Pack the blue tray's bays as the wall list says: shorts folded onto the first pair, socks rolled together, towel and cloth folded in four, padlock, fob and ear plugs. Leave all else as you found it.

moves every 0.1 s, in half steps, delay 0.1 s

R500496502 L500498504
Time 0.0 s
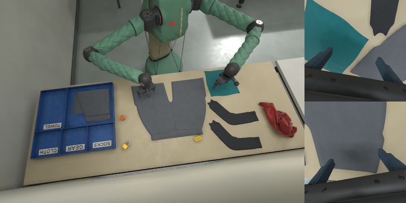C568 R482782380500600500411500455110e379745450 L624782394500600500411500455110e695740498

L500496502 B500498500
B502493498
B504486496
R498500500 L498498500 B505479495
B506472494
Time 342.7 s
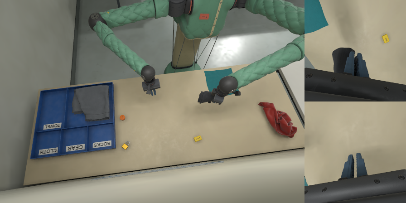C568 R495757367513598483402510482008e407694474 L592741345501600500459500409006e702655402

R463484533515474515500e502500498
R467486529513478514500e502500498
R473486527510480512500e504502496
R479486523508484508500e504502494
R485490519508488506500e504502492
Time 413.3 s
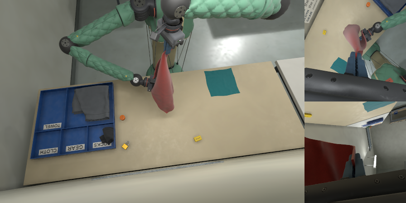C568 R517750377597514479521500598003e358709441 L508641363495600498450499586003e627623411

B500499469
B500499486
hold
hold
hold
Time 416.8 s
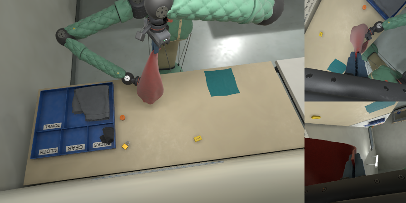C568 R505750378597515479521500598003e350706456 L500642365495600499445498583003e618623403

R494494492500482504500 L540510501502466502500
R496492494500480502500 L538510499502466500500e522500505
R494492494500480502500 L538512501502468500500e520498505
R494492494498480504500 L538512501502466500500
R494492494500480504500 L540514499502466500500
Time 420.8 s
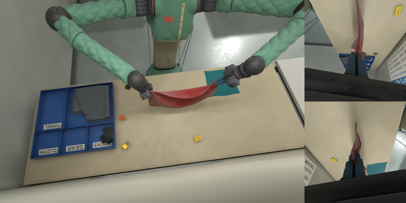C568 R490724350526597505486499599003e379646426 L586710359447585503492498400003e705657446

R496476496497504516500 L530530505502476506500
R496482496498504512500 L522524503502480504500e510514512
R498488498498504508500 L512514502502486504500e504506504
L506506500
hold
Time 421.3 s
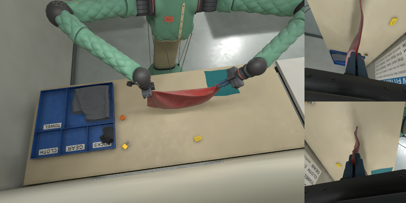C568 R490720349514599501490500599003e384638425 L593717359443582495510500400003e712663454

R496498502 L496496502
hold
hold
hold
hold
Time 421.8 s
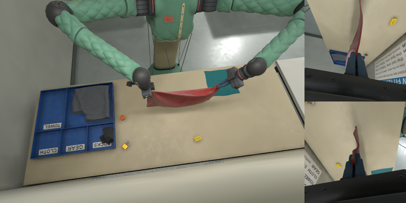C568 R490720349514599501490500599003e384638425 L593717359443582495510500400003e712663454

hold
R496498502 L496498500
R494500502
L496496502
hold
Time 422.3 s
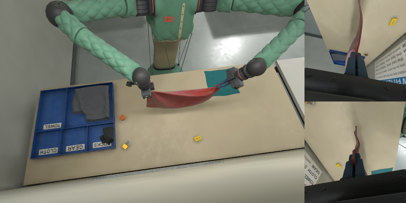C568 R489720348514599501490500599003e384638425 L593717359443582495510500400003e712663454

hold
hold
hold
hold
hold
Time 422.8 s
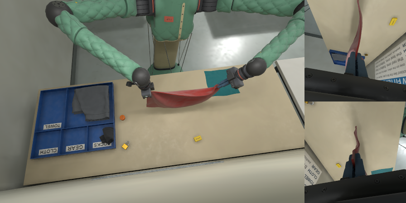C568 R489720349514599501490500599003e384638425 L593717359443582495510500400003e712663454

hold
hold
hold
hold
hold
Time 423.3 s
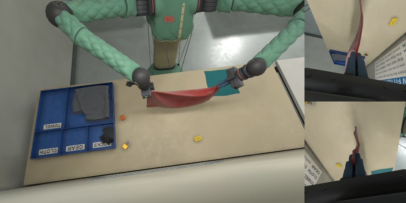C568 R489720348514599501490500599003e384638425 L592717359443582495510500400003e712663454

hold
hold
hold
hold
hold
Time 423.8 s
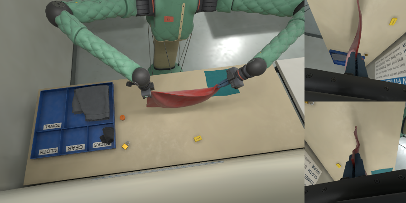C568 R489720348514599501490500599003e384638425 L592717359443582495510500400003e712663454

R498500492 L502500492
R497504478500502502500 L505504478
R499510464 L509512466
R498514454 L510518458
R498518452498500502500e533510463 L512522454
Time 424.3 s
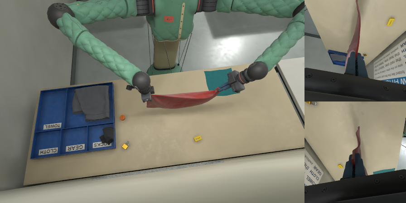C568 R489722342513599502490500600003e386639422 L594720353443582495509500400003e710663451

R496520456e535510463 L510520456
R497520460e533514463 L509522460e477506463
R497522460498500502500 L509522462
R499524460 L507524462
R501526462 L505528464
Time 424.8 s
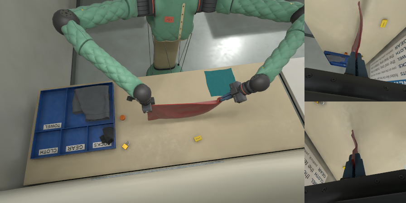C568 R489729330511599501489500599003e392641415 L597727340443582495510500400003e707666444

R501530464498502500500 L505532464496498498500
R503532462494502500500 L505534462494498498500
R503536464492500500500 L503534462492498498500
R503538464490500500500 L501536464490500498500e479516467
R501538474488502498500e515538471 L503538474490500498500
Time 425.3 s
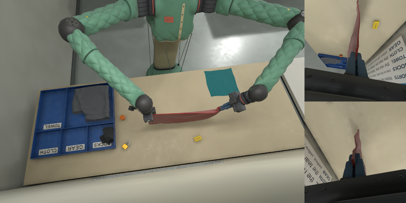C568 R490739318510599497490504599003e398647408 L598737329443582491510496401003e703670437

R497536486488502498500e497548482 L501534486488498498500
R496532508484500499500e486540495 L498530508482498499500
R495528526478500497500e478522509 L495528528478500497500
R496522542476500497500e469522517 L496522542478500497500
R494524550476500497500e459544518 L494524548478500499500
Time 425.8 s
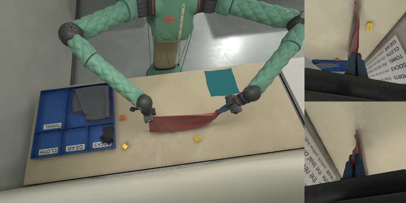C568 R490749319512598482490519598003e394653408 L598747330445581478510481402003e705673439

R494524546484500497500e468542511 L494524546484500499500
R494528544492500498500 L494526544490500498500
R496526542494500500500 L496526542494500498500
R496526542494500500500 L496524542494500500500
R494524546494500498500e478536509 L496524546494500500500
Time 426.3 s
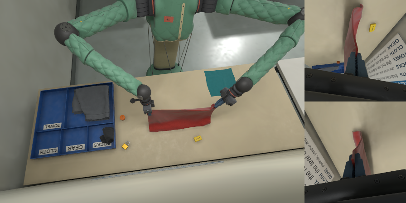C568 R489757331513595471490531595003e384659414 L597754342446578469509469405003e710674447

R494522546494500498500e472550511 L496522546494500498500
R492526546498500500500e480542507 L494524546498500498500
R494530544502500500500e492526500 L494528544502500500500
R496532542506500500500e500514496 L496530542506500502500
R496532542506500500500e500516496 L498534544508500500500
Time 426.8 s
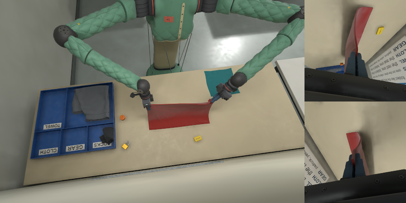C568 R487764343514594469491532594003e377668419 L596762354446578468510468406003e714677452

R496532544506500502500 L496534544508500500500
R494532544508500502500 L494530544508500500500
R494532544512500500500 L494532544510500502500e498508492
R496532544514500499500 L496532544514500501500
R495528538514500501500 L495528538514500501500
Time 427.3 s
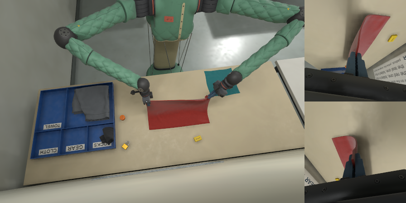C568 R486774354513597478490524597003e375671420 L595772365445580475510477403003e715679454

R495526534514500501500 L495526534512500502500e498528492
R497518526510500502500 L497520526510500500500e500532494
R499512518508500502500 L499512520508500500500e500530496
R498504510e512500488 Le498516492
hold
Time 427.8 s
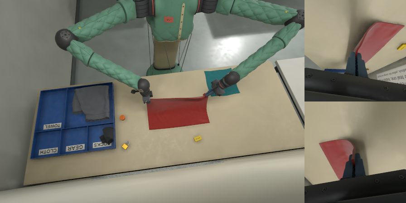C568 R485781361511599487490514599003e375674419 L594778372444581483510486402003e716685455

hold
L498500504
hold
hold
hold
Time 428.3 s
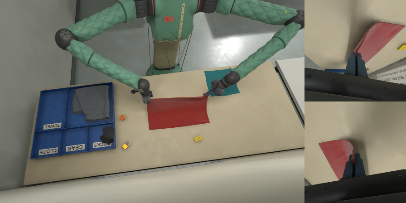C568 R485780361511599487490514599003e375673419 L594778372444581483510486402003e716686455

hold
hold
hold
hold
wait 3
R500498496508500500500 L502498496508500500500
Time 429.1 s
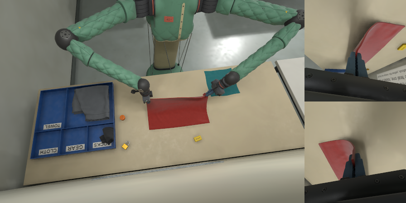C568 R485780361511599487490514599003e375673419 L594778372444581483510486402003e716686455

R500500488516500501500 L504498488516500501500
R499504480522500503500 L503500478522500503500
R501506476528500503500 L505502470528500503500
R501506474530500503500 L505504468530500503500
R501508472530500503500 L503504470530500503500e464510441
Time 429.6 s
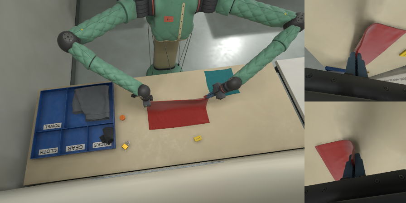C568 R486781357510599503490498600003e381674414 L595779367443582496510502401003e713687450

R501510474528500503500e548516454 L503506472528500503500
R501514474526500503500e552522452 L503510470526500501500
R503518474526500503500e554528452 L503516468526500501500
R501522474526500501500e554532454 L503518468524500501500
R503522474524500501500e554536456 L503520470524500503500
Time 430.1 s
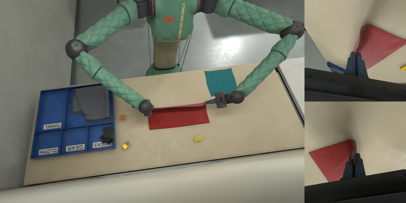C568 R486786349507595529491471595003e392678403 L596782358441579518510529405003e705690437

R503520474524500503500 L501520470524500503500
R501520474522500503500 L501522472524500501500
R501522474520500501500 L503522472522500501500
R501522474520498501500 L503522472520500501500
R501520476522500503500 L501522472520500501500
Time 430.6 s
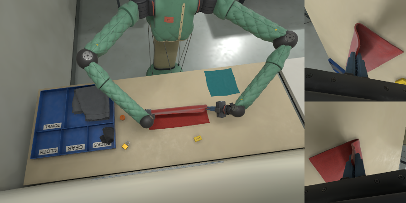C568 R487793341506586550491451586003e404686394 L597789349439571535509550414003e696696426

R501522478520500503500 L501524474520500501500
R501522476520500501500 L501526474520500501500
R501522478518500501500 L503528474518500501500
R499522480516500503500 L503528476516500501500
R499520484514500503500 L501526480514500501500
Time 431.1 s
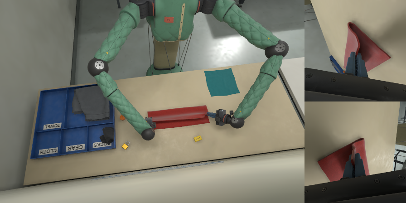C568 R488799333504575566492435575003e417697387 L598797341437562547508565425003e686705416

R500518488510500502500 L499522484510500500500e447534460
R500514492506498500500 L500518490506500500500
R500510496 L500510494504500500500
R500504500502500500500 L502504500
R498498502
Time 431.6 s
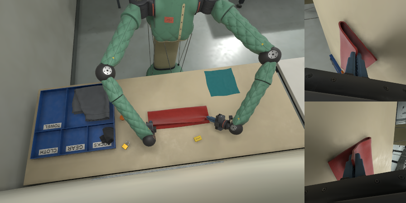C568 R489805329503569572493428569003e425703384 L598803336437557553507572431003e679710411

hold
hold
hold
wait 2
R498496500 L498496498
R498496496 L500496492
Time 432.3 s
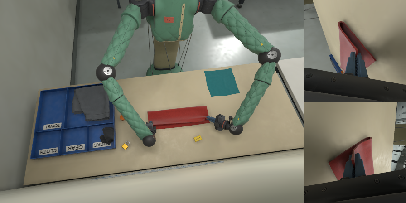C568 R489805329503569572493428569003e425704384 L598804336437557553507572431003e678711410

R500498496 L500496490
R500498496 L502496492
L500496496
hold
hold
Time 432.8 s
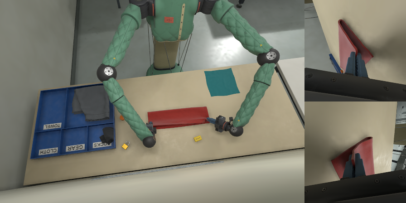C568 R489805328503569572493428569003e426704383 L598804333437557553507572431003e677711409

hold
R498498502500500500515 L500496502500500500517
hold
hold
hold
hold
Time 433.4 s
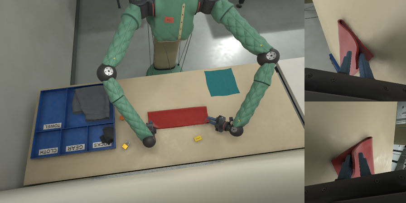C568 R489805328503569572493428569018e426704383 L598803333437557553507572431020e677711409

hold
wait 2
R490496496e528514491 L504496502
R478496489 L510494500
R467494483 L518492497
R461492481 L522490497
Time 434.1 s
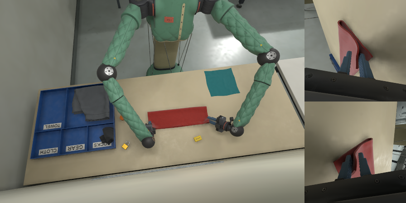C568 R486805326503569572493428569018e427704383 L600803333437557553507572431020e677711409

R463490483498500500500 L524486497
R466488489496500500500 L524482499496500498500
R474486495490500498500 L524480501488502498500
R476482495482500499500 L526478501482500499500
R478476497476500499500 L526474499478500497500e514480511
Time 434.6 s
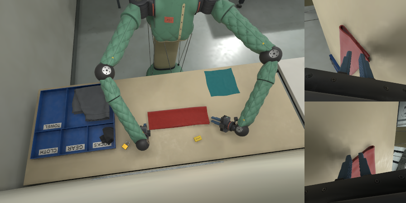C568 R478803322504572570492431572018e422702385 L606800332437559551507569428020e681709412

R480470497476500497500 L526468499476500497500
R482462497478500497500 L524464499476500497500
R484460497478500499500 L526462499478500497500
R488458496480500499500 L524462499480500499500
R494462500484500497500e490476506 L520464501484500499500
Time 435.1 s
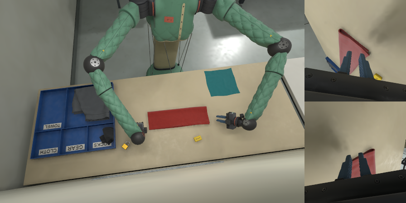C568 R473794321505585552491448585018e409691391 L614792331439570536509552415020e691700420

R496468500486500499500 L514472501488500498500
R496474500490500498500 L510478500492500498500
L504486500496500500500
hold
R500498502
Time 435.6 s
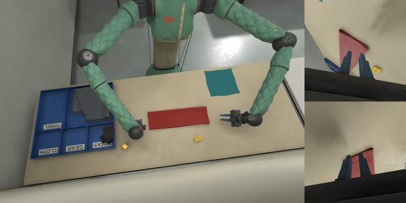C568 R472787320506590543490458590018e404685394 L618786331439574529509542410020e696697425

hold
hold
hold
hold
R506496504496494498540 L502496504496502498530
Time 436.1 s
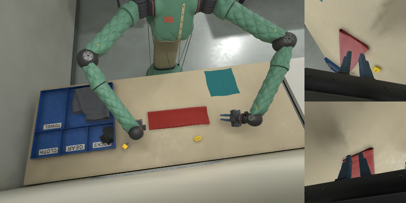C568 R472787320506590543490458590018e404685394 L617786331439574529509543410020e696697425

R516496503494488498540 L506496506494504496500
R526494505492480496540 L510492508492506492500
R534494507492472492540 L512490510490508490500
R538496509490470492537 L512488512488508492500e496488492
R538496509490472492500 L512488512488508492500
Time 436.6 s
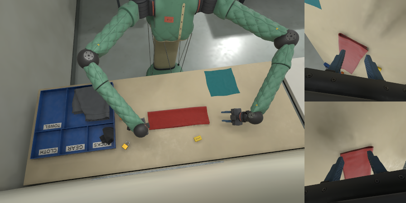C568 R479787321503592538472464589070e405684393 L620785333445579526506536407050e698694427

R540496511490472492500 L513488514488510490500
R540498511490470492500 L511486514488510490500
R540498511490470492500e527504485 L509486514488508490500
R540496511490470490500 L509484514488508490500
R544496510490470490500 L511484516488508490500
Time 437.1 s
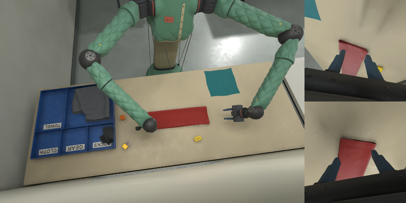C568 R490787323500596529446476581079e408683392 L623782336454586521501524403050e701689431

R544498510490472492500 L509484516488508490500
R544498512488472492500 L509482516488510490500
R542498512490472492500 L509482518490510492500
R545498514492470492500 L507480518490508492500
R549498514492470494500e533508483 L507480518490508490500
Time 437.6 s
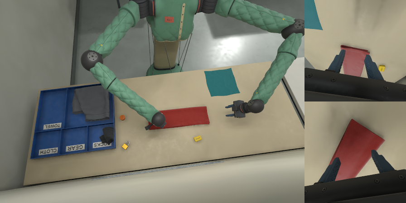C568 R503787326501598520424488564079e411683390 L627778340462592514494513401050e705684437

R555500518492470496500e543506478 L507480520490510490500
R559502520492470496500e547510476 L507478520492510490500
R565506524492468496500e549514476 L505478522492510490500
R565508526492470496500e551516476 L503476522492510492500
R567512528492470498500e555516476 L505476524492510490500
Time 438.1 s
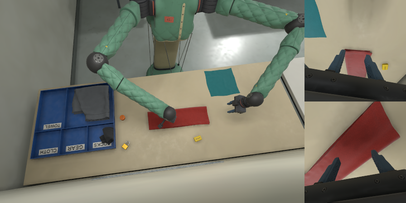C568 R520788331499599512408495539079e419682386 L629773345472596508485504401050e708680442

R565512526492470498500e557520476 L505474524492510490500
R561516524494468496500e555520478 L503472526492510490500
R555518524494468496500e549522482 L503470528492510490500e504484510
R547518520492470496500 L503466530492510492500e504482512
R537522517492470498500 L503466532492510490500
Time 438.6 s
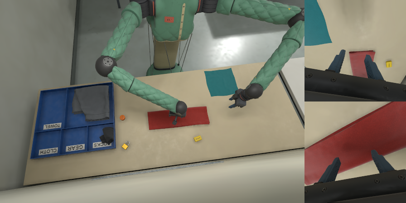C568 R537793337499600505401499510079e431684381 L630767351481598502476498403050e711675448

R524524511494472498500 L503464536494510488500
R510526506494478498500 L503462536496512488500
R502534502496486498500 L503460538497512484500
R500540502 L503460540499512482500
R498534502 L503468534501510484500
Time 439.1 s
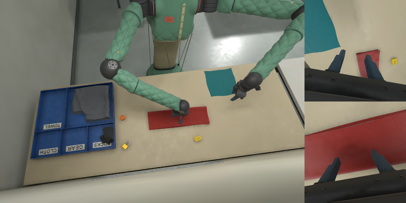C568 R542802339500600500401500490079e436689380 L632757361493600499465496406050e714671456

R498524504 L503474524502506488500
R498510502 L501486514502504494500
hold
L498496502
hold
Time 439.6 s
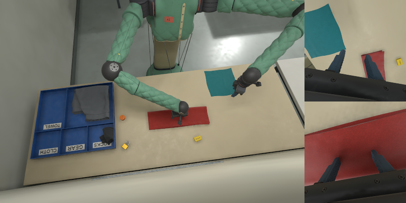C568 R542807339500600500400500490079e437693379 L633753365500600500461500408050e715668458

hold
hold
L496496502
R498496500
hold
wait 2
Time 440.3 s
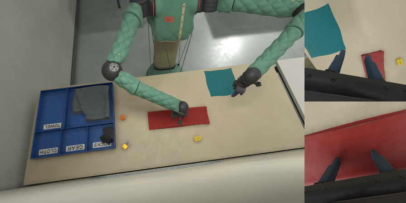C568 R542807339500600500400500490079e437693379 L633753365500600500461500408050e715668457

R498502502
R498506502
R496508502
R498508502
R498504502 L496496502
hold
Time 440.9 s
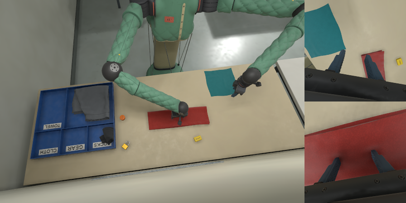C568 R542809339500600500400500490079e437694379 L633753365500600500461500408050e715668457

hold
L498498502
R498500502500500500497
hold
hold
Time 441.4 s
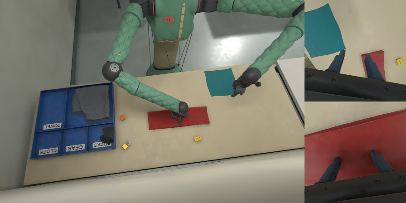C568 R542809339500600500400500490076e437694379 L632753365500600500461500408050e715668457

R498500502500500500497
hold
R498502502500500500497
hold
R496500502500500500497
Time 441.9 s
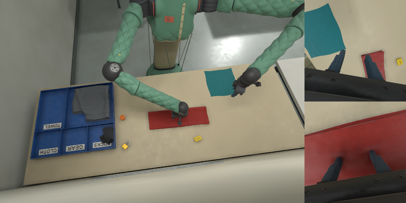C568 R542809339500600500400500490070e437694379 L632753365500600500461500408050e715668457

hold
R498500502500500500497
hold
R498500502500500500497
hold
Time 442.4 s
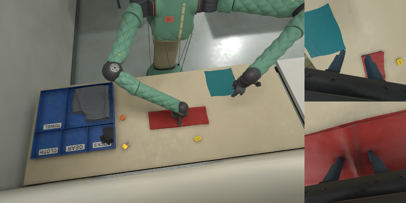C568 R542809339500600500400500490062e437694379 L632753365500600500461500408050e715668457

R498500502498500498497
hold
R496500502500500500497
hold
R498502502500500500497
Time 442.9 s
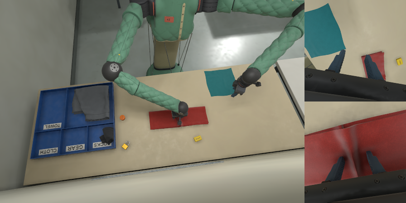C568 R542809339500600500400500490056e437694379 L632753365500600500461500408050e715668457

hold
R498500502500500500497
hold
R498500502500500500497
hold
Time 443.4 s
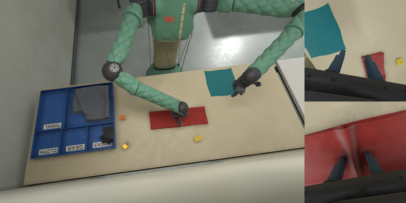C568 R542809339500600500400500490048e437694379 L632753365500600500461500408050e715668457

R498500504500500500497
hold
R498502502500500500497
hold
R498500502500500500497
